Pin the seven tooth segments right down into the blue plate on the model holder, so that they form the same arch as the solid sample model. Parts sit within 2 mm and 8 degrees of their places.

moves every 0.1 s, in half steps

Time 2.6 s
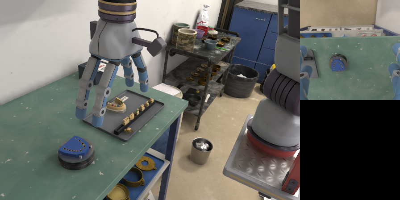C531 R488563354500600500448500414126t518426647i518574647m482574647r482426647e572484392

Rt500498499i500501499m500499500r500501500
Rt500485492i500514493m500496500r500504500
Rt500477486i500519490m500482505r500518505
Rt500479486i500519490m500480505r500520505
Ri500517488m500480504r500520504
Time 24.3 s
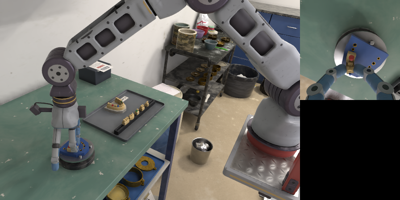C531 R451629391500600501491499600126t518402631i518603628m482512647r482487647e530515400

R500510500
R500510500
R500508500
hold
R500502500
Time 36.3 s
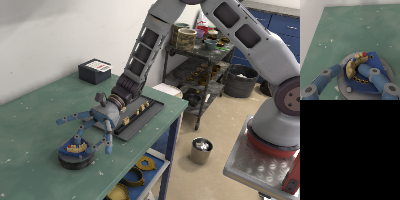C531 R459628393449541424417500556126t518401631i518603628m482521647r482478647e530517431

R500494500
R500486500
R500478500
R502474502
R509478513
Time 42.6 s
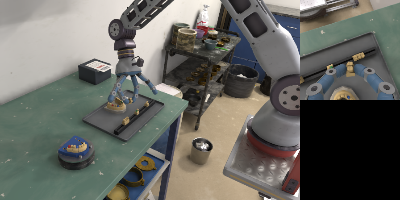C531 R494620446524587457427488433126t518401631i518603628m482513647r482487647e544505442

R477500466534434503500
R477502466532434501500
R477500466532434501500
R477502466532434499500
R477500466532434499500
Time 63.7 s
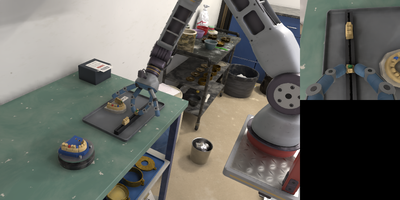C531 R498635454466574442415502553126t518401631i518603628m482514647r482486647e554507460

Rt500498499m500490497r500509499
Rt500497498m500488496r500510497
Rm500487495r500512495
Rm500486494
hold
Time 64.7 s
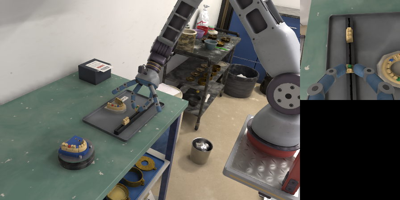C531 R498630454466574442415501552126t518397629i518603628m482512647r482487648e556504459

R491454487502490500500
R479460472506482501500
R465474450510468499500
R450488431512452499500
R436498411512438497500
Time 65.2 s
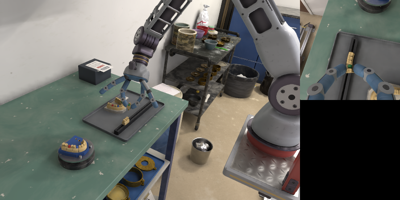C531 R491623443480578441405499530126t518397629i518603628m482512647r482487648e553500449

R427498400510430497500
R424500396505426494500
R424502398501424494500
R424502398495424493500
R427500400491428493500
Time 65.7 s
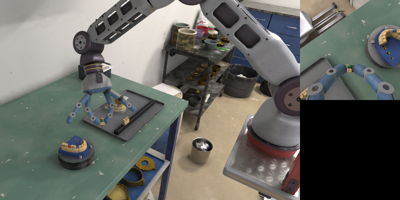C531 R470622413530579447411504455126t518397629i518603628m482512647r482487648e530517431

R434502415486438495500
R444500430484450496500
R462502452488466497500
R479500472492480499500
R491500489
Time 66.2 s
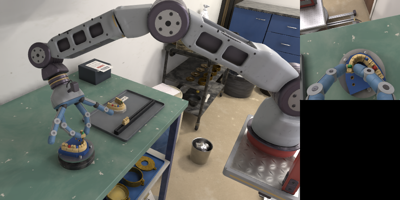C531 R459622399550574455432501426126t518397629i518603628m482512647r482487648e515540420

hold
hold
hold
R498502502498500496500
R496506504495496489500
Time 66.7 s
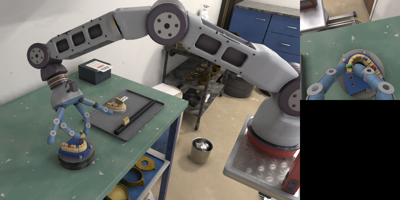C531 R459622400552572454433501426126t518397629i518603628m482512647r482487648e514541420

R494512503495496487500
R496512500
R500510498
R500510498
R500512500
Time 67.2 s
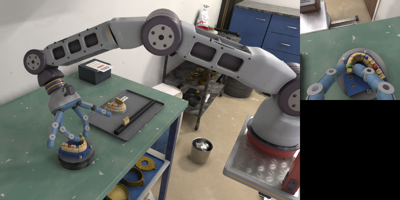C531 R459625400556569454434503425126t518397629i518603628m482512647r482487648e512549420

R500510500
R500508500
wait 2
R500500500
hold
Rt500506505m500510500r500490500
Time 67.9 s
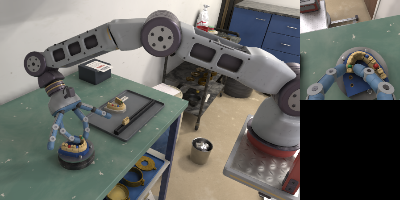C531 R459627400556569454434503425126t518397629i518603628m482512647r482487648e512550420

Rt500501500m500508498r500490499
Rm500508498
Rt500498498m500508500r500494500
Rt500501500m500503501r500499500
Rt500502501r500501499
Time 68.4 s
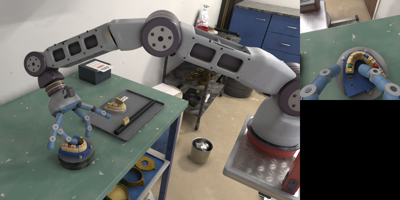C531 R459627400556569454434503425126t518400630i518603628m482522646r482478647e512550420

Rt500501501m500499501
Rt500501500
Rr500501500
Rt500501500
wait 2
R500492500
R500484500
R500474500
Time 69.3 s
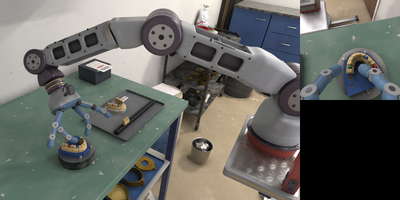C531 R459624400556569454434503425126t518401631i518603628m482521647r482479646e512549420

R502468502
R506468505506504499500
R511474511512510499500
R520484520522520500500
R531494531534528499500
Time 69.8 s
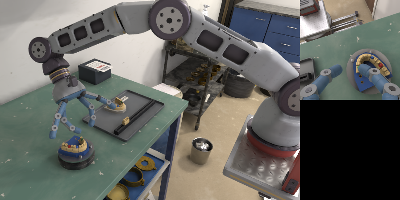C531 R462618403551574457426512434126t518401631i518603628m482521647r482479646e516538421

R538500540544538502500
R544502548548548505500
R547500551550552507500
R547504553547554511500
R547510555545556514500
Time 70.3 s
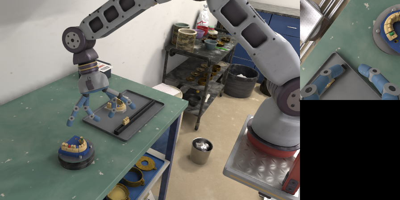C531 R474620417529592474405526485126t518401631i518603628m482521647r482479646e532513422

R547520557543558516500
R547528555538558518500
R545532555532558519500
R537534550526552519500
R530532541521542516500
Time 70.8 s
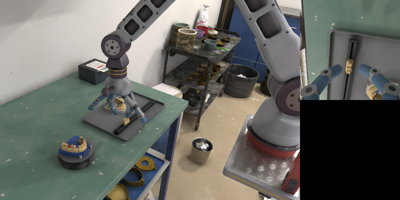C531 R485629432505600495409507541126t518401631i518603628m482521647r482479646e546499423

R521526528513530511500
R512516517507518507500
R507508507
hold
R500500500500500500500
hold
R500502500
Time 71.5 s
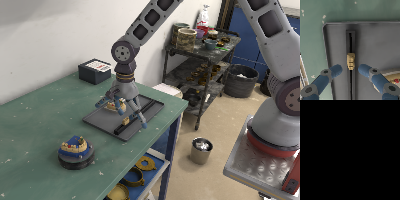C531 R487632435500600499414501551126t518401631i518603628m482521647r482479646e547498424

R500508502500502500500
R498516502
R498524502500502498500
R500528500
R500524500
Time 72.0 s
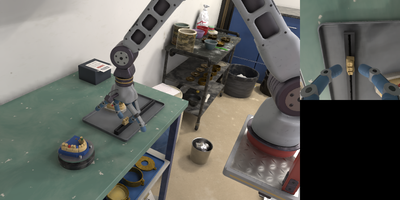C531 R487636436501600499415501552126t518401631i518603628m482521647r482479646e544500424

R500514500
R500506500
hold
hold
Rt500509507m500492500r500509500
Rt500501501m500490500r500510500
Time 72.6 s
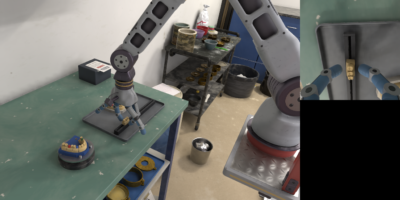C531 R487638436501600499415501552126t518403632i518603628m482520647r482480647e543501425

Rt500499499
Rr500504500
Rm500495499r500504499
Rm500492498r500506499
Rm500490497r500508498
Rm500488496r500510497
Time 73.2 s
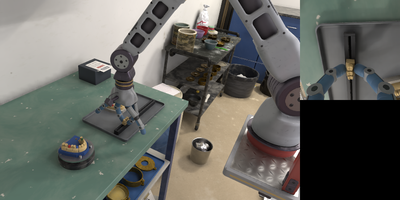C531 R487638436501600499415501552126t518402631i518603628m482513648r482487648e543501425

Rm500487495r500512496
Rm500486494r500513495
hold
hold
R500490500
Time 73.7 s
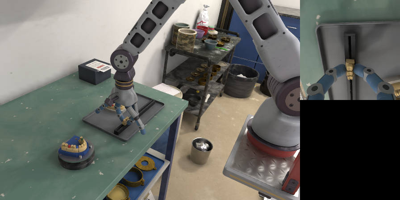C531 R487638436501600499415501552126t518402631i518603628m482512647r482487648e543501425

R500480500
R500464500
R498454500
R495448493500494500500
R489450487500484500500
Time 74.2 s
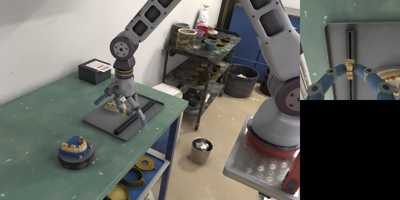C531 R486627435501600499413501549126t518402631i518603628m482512647r482487648e549496423

R480460476500472500500
R471474465500458500500
R462488452500444500500
R457498446500434500500
R453502441500430500500
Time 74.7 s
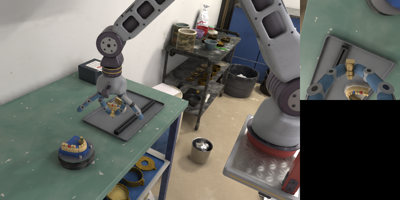C531 R477622423501600500400501502126t518402631i518603628m482512647r482487648e547497417

R453500443500430500500
R453500445500428498500
R453500447500428498500
R453504447500430500500
R454506451500432500500
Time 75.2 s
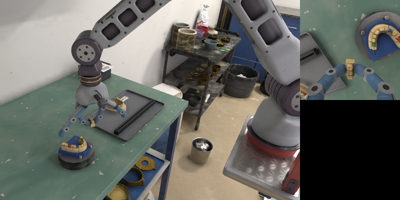C531 R464623408502600502420502440126t518402631i518603628m482512647r482487648e540503410

R460510460500440500500
R467512469498452500500
R478510478498468500500
R485508487500482500500
R495504493500492500500
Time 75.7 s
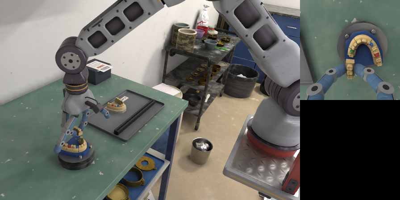C531 R457625402502600502445503417126t518402631i518603628m482512647r482487648e534510406

R498502498
hold
hold
R500502502
R500506500502500502500
R500510500
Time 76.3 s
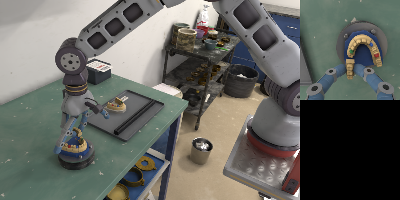C531 R457626402501600502445503416126t518402631i518603628m482512647r482487648e534510405

R500510500
R500510500
R500510500
R500512500
R500510500
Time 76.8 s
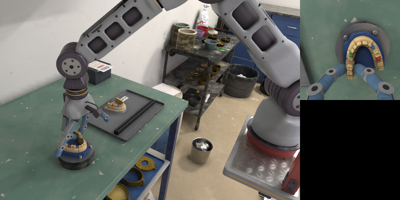C531 R457629402501600502445503416126t518402631i518603628m482512647r482487648e533511405

R500510498
R500512500
hold
R500502500
hold
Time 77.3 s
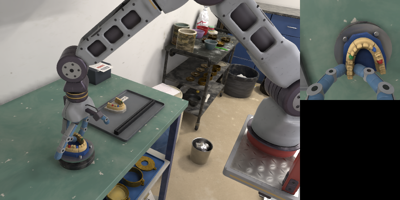C531 R457631402501600502445503416126t518402631i518603628m482512647r482487648e532512405

hold
Rt500508507m500510500r500492500
Rt500501501m500509499r500490500
Rt500499499m500508498r500491499
Rt500495496m500508500r500492500
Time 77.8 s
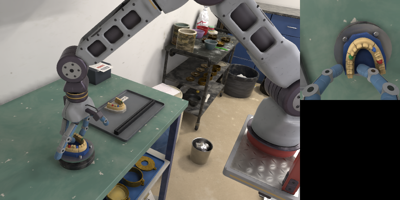C531 R457631402501600502445503416126t518405634i518603628m482519646r482481647e532512405

Rm500503501r500498500
Rt500499499m500501501r500501500
Rt500499499m500498500
hold
Rt500501500
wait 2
R500490500
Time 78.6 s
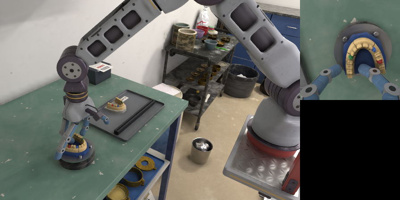C531 R457631402501600502445503416126t518402631i518603628m482521646r482478647e532512405

R500476500t500499500
R502456498
R507442495
R515428487
R524424484
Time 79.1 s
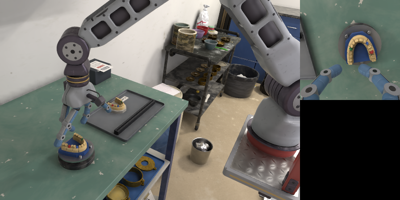C531 R459618400501600502445503416126t518401631i518603628m482521646r482478647e538505405

R526428482
R524440482
R517456486
R511470491
R504486496
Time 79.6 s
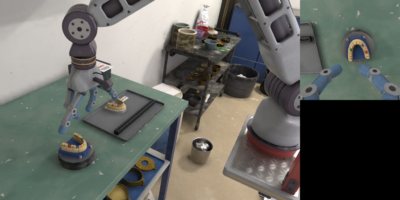C531 R464603396501600503445503416126t518401631i518603628m482521646r482478647e547497404

R502496498
hold
hold
Rt500515511m500510500r500489499
Rt500504504m500518502r500482502
Rt500498498m500519502r500480502
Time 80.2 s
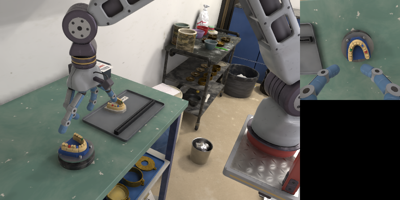C531 R464603396501600503445503416126t518410638i518603628m482529647r482471647e547497404

Rt500491493m500520501r500480501
Rt500493495m500519499r500482499
Rt500499499m500517498r500484498
Rt500500499
Rt500500499
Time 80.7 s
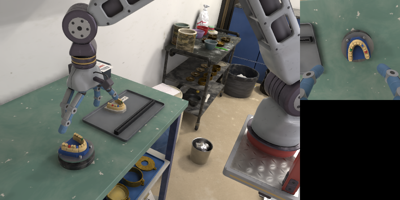C531 R464603396501600503445503416126t518401631i518603628m482555647r482445647e547497404

Rt500500499
Rt500500501
Rt500501501
hold
hold
